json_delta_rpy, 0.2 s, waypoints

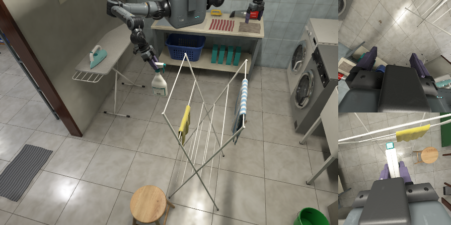R 496 -418 1358, 26 37 -89, 81 -58 0, 28. L 348 388 1429, 0 0 -100, 0 -100 0, 94. Base. Camera 1589 -704 2160, -64 20 -74, 35 93 -5

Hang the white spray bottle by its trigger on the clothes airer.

{"right": {"position": {"x": 2.7, "y": 4.2, "z": 2.6}, "rotation": {"roll": 0.2, "pitch": -0.1, "yaw": 0.0}, "grip": 0.00}, "left": {"position": {"x": 0.3, "y": -0.1, "z": 0.1}}, "base": {"forward": -0.2, "left": 0.2, "turn_left": 0.0}}
